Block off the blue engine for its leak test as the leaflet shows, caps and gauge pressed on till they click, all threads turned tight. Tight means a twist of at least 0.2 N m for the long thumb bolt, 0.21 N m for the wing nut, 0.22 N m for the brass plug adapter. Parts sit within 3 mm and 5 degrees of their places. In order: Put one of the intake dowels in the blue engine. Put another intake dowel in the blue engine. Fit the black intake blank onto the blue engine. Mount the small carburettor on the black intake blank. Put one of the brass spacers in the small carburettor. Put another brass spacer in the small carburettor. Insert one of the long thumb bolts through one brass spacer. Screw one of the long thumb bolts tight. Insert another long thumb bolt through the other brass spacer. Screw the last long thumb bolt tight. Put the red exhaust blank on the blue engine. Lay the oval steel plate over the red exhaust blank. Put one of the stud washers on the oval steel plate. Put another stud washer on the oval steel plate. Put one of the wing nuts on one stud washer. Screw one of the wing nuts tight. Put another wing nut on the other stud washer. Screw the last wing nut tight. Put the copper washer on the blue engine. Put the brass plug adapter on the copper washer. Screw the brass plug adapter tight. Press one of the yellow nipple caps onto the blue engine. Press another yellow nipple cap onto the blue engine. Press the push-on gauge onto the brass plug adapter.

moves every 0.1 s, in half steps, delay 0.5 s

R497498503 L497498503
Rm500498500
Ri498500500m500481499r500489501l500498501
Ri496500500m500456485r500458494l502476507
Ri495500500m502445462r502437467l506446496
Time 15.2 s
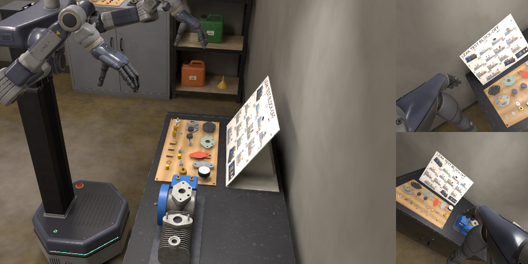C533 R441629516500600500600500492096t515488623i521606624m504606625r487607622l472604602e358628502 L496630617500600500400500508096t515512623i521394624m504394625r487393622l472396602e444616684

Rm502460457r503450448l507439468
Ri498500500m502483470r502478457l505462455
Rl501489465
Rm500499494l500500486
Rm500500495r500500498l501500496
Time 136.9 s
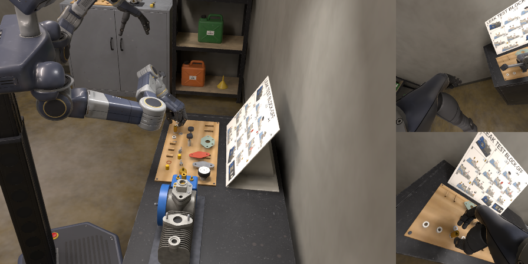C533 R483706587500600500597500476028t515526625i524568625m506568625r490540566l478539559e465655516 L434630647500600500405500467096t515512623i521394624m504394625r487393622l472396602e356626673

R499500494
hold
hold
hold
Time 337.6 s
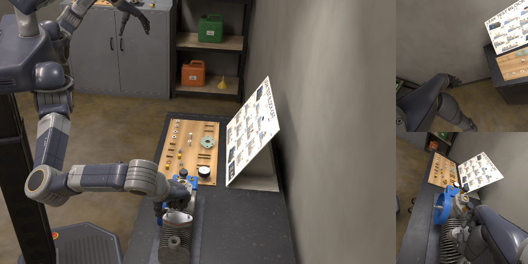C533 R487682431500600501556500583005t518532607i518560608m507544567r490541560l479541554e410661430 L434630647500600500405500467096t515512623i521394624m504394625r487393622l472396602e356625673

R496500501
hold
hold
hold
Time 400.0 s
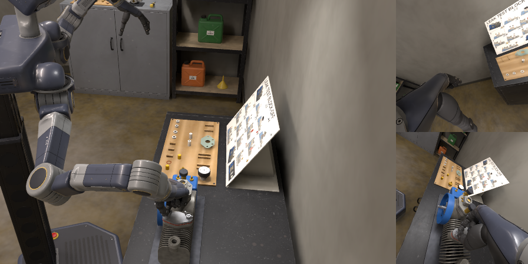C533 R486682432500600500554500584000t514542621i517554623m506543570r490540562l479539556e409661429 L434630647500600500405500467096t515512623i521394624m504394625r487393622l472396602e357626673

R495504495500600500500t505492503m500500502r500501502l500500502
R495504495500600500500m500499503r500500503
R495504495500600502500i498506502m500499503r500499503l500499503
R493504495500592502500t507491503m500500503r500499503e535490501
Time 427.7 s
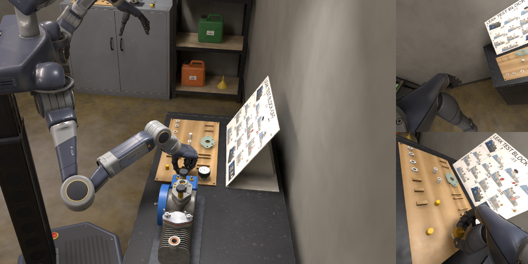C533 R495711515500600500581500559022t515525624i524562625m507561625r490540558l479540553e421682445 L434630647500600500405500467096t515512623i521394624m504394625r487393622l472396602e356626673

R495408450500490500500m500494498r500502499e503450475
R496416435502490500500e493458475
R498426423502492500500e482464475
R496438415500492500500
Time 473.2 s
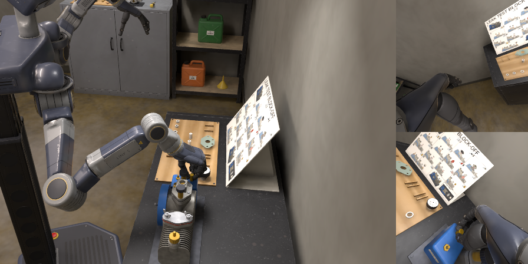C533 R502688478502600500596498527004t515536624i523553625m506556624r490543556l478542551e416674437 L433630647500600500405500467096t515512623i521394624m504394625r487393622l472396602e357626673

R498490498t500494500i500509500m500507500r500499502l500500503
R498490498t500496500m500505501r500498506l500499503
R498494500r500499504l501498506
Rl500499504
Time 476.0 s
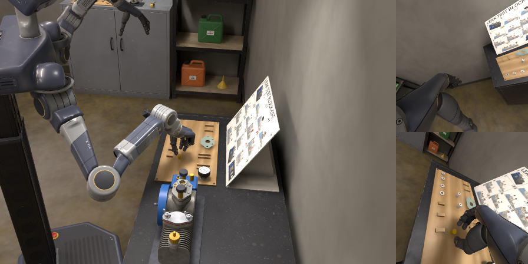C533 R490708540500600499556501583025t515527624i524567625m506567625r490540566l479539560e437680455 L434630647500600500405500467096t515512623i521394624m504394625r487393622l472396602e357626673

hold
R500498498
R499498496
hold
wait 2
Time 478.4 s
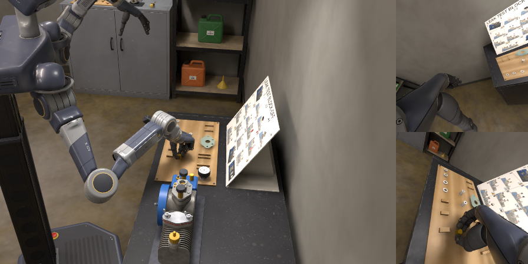C533 R490714540500600500556501583011t516533624i524560625m506558625r490540566l479539560e435684456 L434630647500600500405500467096t515512623i521394624m504394625r487393622l472396602e357626673

Rt501512497i499499499m500494499r500500497l501500498
Rt501508498i500500499m500496499l501500497
Rt500507498i499498499m500496498r500500497
Rt500507498i499496499m500495498r500500497l501500497
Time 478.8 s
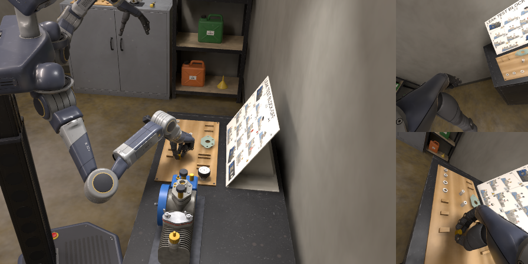C533 R490714540500600500556500583009t515533625i524556626m506557625r490540566l479539560e435684456 L434630647500600500405500467096t515512623i521394624m504394625r487393622l472396602e357626673

Rt500508498r500500497
Ri499496498r500500497l500500498
Rr500500497l500501498
R500490498
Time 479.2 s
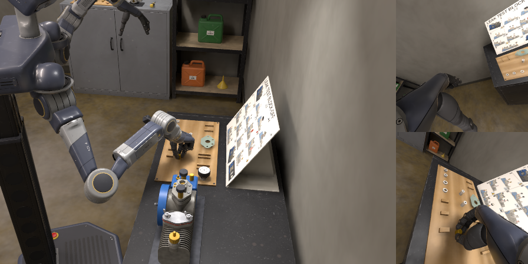C533 R490714540500600500556500583007t516535624i524557626m506556626r490540563l479539557e435684456 L434630647500600500405500467096t515512623i521394624m504394625r487393622l472396602e357626673

R499478496
R499466484t499508497r499501499l500501499
R499458465502500500500
R501448436e482476463
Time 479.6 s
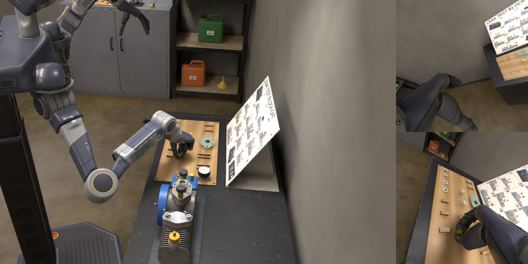C533 R490714540500600500556500583006t516535625i524556625m506556626r491540560l479539555e435684456 L434630647500600500405500467096t515512623i521394624m504394625r487393622l472396602e357626673

R500442416i500497499m500495497r500501499l500501499e474472454
R500442404e468474454
R499444402500500500500t499510497m500494497r500501499l500501499e466476458
R501446402t499511497i499496499r500501499e467476462
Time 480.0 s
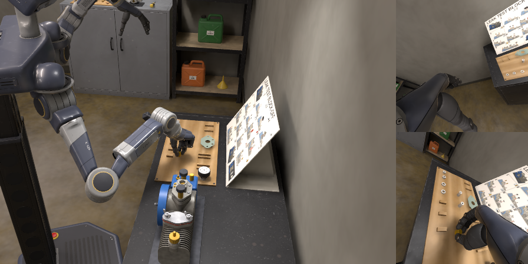C533 R490709538500600500556500583006t516535624i523557625m506556626r490540558l479540553e435682455 L434630647500600500405500467096t515512623i521394624m504394625r487393622l472396602e357626673

R503450401500500500500t499512497l500500499e468476466
R503454399m499493497r500501499e469476470
R501456400e469476472
R500460398500500500500e472476475
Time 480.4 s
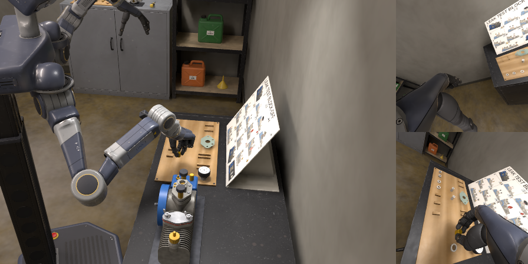C533 R490697520500600501556499583006t516535624i524556625m507555625r490541557l478541552e429677446 L434630647500600500406500467096t515512623i521394624m504394625r487393622l472396602e356626673

R501466400e475478479
R500482424
R501498457
R500504482
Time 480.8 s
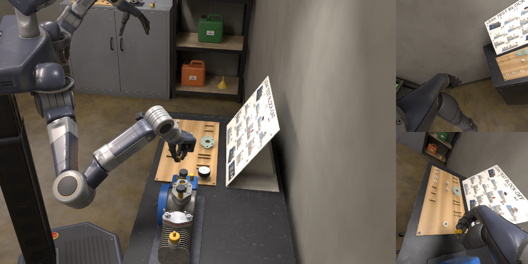C533 R491686498501600501556499583006t515536625i524557625m506556625r490542556l478542551e422672439 L434630647500600500405500467096t515512623i521394624m504394625r487393622l472396602e357626673

hold
hold
hold
hold
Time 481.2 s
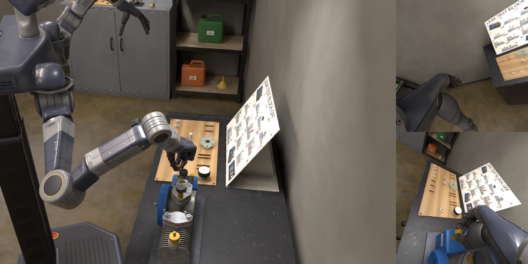C533 R491681480501600502556498583006t515536625i524557625m506556625r490543556l478542551e416668434 L434629647500600500405500467096t515512623i521394624m504394625r487393622l472396602e357626673

hold
hold
R497498503
hold
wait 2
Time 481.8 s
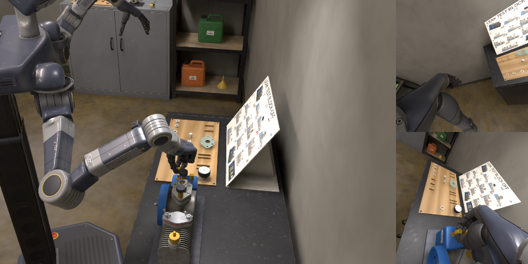C533 R491681479501600501556499583006t515536625i524557625m506556625r490543556l478542551e415668434 L434630647500600500405500467096t515512623i521394624m504394625r487393622l472396602e357626673

R500508498
R500514498
R500512500
R498506500
hold
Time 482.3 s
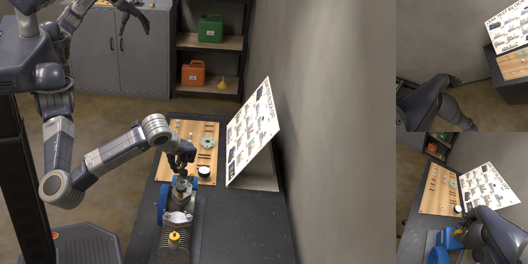C533 R491681479501600501556499583006t515536625i524557625m506556625r490543556l478542551e415668434 L434630647500600500405500467096t515512623i521394624m504394625r487393622l472396602e357626673

R498500498
hold
hold
hold
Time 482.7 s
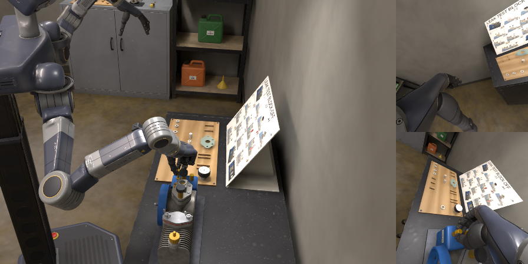C533 R491684479501600501556499583006t515536625i524557625m506556625r490543556l478542551e415670435 L434630647500600500405500467096t515512623i521394624m504394625r487393622l472396602e357626673

R498500500
R498502500498500498500
R498504500
R498504500t499510497m499492496
R498504500
R498504500
R498504500
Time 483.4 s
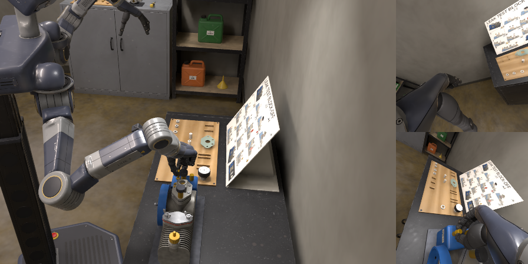C533 R491684479501600501556499583006t515536625i524557625m506556625r490543556l478542551e415670435 L434630647500600500405500467096t515512623i521394624m504394625r487393622l472396602e357626673

hold
R498502500
R498504500
R500504500
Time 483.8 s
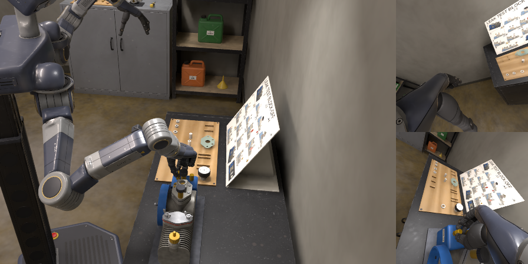C533 R491685479501600500556499583005t515536625i524557625m505555625r490543556l478542551e415671435 L434630647500600500405500467096t515512623i521394624m504394625r487393622l472396602e357626673

R500504500
R498504500
R498504500t498511496m501495497
hold
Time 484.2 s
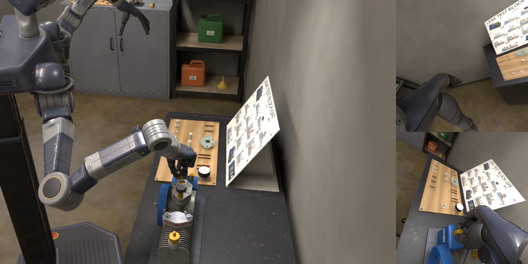C533 R491686479501600500556499583005t515536625i524557625m505554625r490543556l478542551e414671435 L434630647500600500405500467096t515512623i521394624m504394625r487393622l472396602e357626673

hold
hold
R498504498
hold
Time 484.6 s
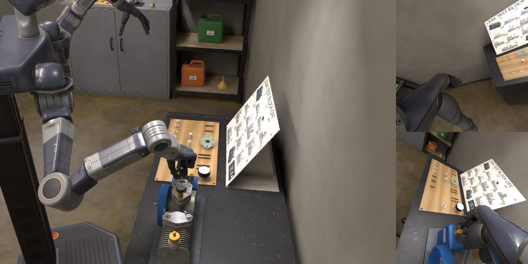C533 R491687479502600500556499583005t515536625i524557625m505554624r490543556l478542551e414672435 L434630647500600500405500467096t515512623i521394624m504394625r487393622l472396602e357626673

hold
Rt499513496i499495498m499493497
R498508500t500519493i498492497m499490495
R498510500t500520492
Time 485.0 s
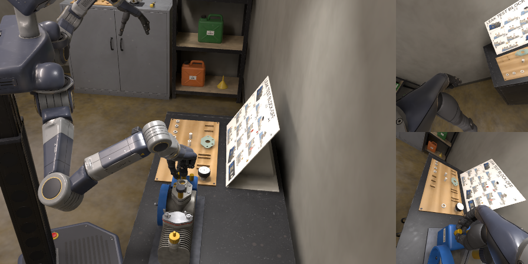C533 R492687479502600500556499583005t515535624i524557625m507554624r490543556l478542551e414672436 L434630647500600500405500467096t515512623i521394624m504394625r487393622l472396602e357626673

R500510498
R500512498
R498512500
R498512500
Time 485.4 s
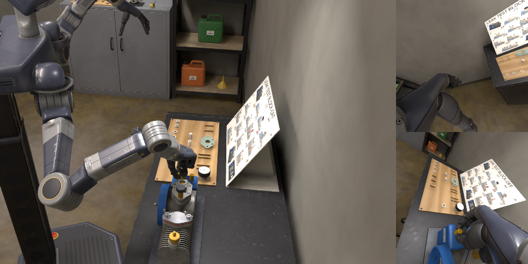C533 R491687479502600500556499583005t515536624i524556625m506554624r490543556l478542551e414672436 L434630647500600500405500467096t515512623i521394624m504394625r487393622l472396602e357626673

hold
R498514500
hold
hold
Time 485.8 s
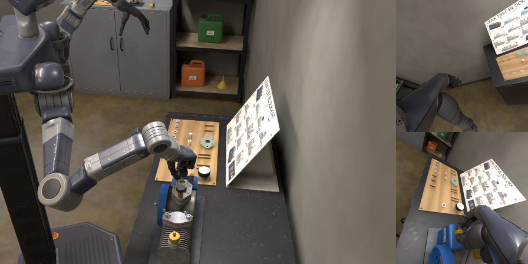C533 R491688479502600500556499583004t514536624i524556625m506554624r490543556l478542551e414672436 L433630647500600500405500467096t515512623i521394624m504394625r487393622l472396602e357626673

R498512500
hold
R498512500500500502500
hold
R500500498500500500500t501515495i499494498m499494498
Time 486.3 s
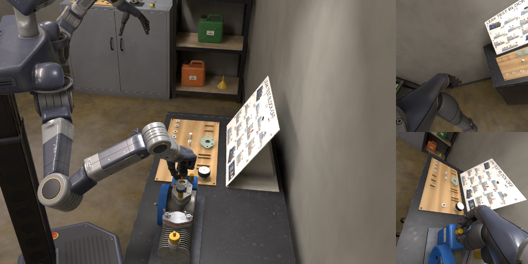C533 R492688479502600500556499583004t514536624i524556625m506553623r490543556l478542551e414673436 L433630647500600500405500467096t515512623i521394624m504394625r487393622l472396602e357626673

R500498500t500505498i500498499m500498499
R498498500500500502500t500499500i500501500m500501500
R498498500t500498500i499502500m501503500
R498496500t500497500i500503500m500504500
R498494500t500496500i500504500m500504500
R498492500t500494500i500506500m500508501r500500503l501499504
R496492499t501496500m500507501r500499504l500499503
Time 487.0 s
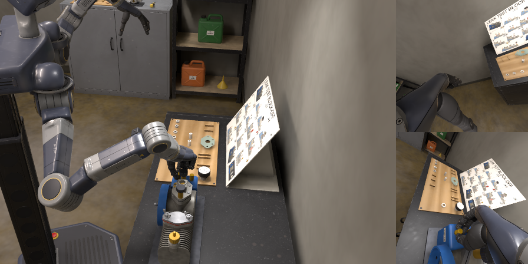C533 R492688479502600500557499582005t514535624i525556625m506553624r490543556l478542551e414673436 L434630647500600500405500467096t515512623i521394624m504394625r487393622l472396602e357626673

R498492498t501498500r500498507l501498506
R498494498r500499504l500500503
R498496500i500501500m500501500r500501503l500500503
Rr500500502l500500502
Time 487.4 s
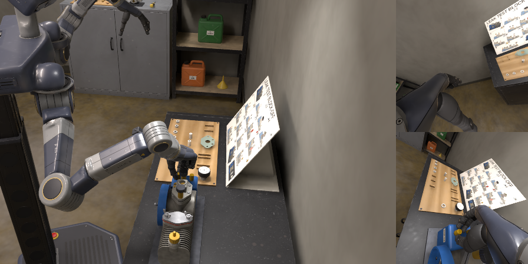C533 R492687479501600500557499582014t514531624i524561625m506558624r490543556l478541551e414672436 L434630647500600500405500467096t515512623i521394624m504394625r487393622l472396602e357626673

hold
Rt500495500i500505500m500506500
R498488500t500487500i500513500m500514500r500500502l501500501
R498478500500502500500t500481500i500519500m500519500r500500502
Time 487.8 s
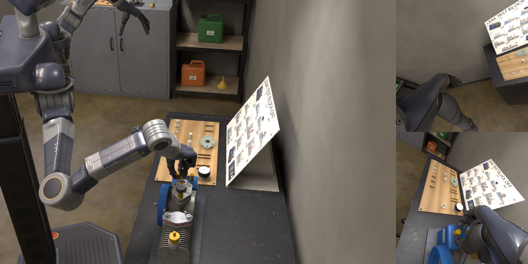C533 R492686479501600500557499582022t515528624i524565625m506564625r490541563l478540557e415671435 L434630647500600500405500467096t515512623i521394624m504394625r487393622l472396602e357626673

R501468506500514500500r500499501
R507464515500528500500t500492500m500507500l500499501
R518476529500536500500e516482497
R529498547500538500500
R540524563500538500500
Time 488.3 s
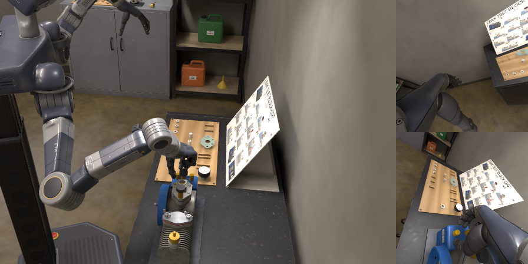C533 R492684479501600500557499582040t515520624i524574625m506574625r490541565l479540559e415671435 L434630647500600500405500467096t515512623i521394624m504394625r487393622l472396602e357626673

R549544575500536500500
R551558577500536500500
R549566575500538500500
R546572572502538500500e549522545
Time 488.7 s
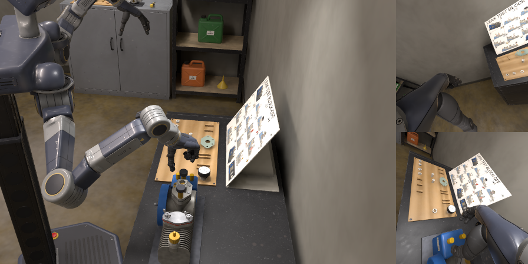C533 R495679483501600500573499568062t515508624i524585625m506585625r490540566l479539560e417668434 L434629647500600500405500467096t515512623i521394624m504394625r487393622l472396602e357626673

R543572564502534498500
R528556545500520498500
R514538526
R506520507500502500500
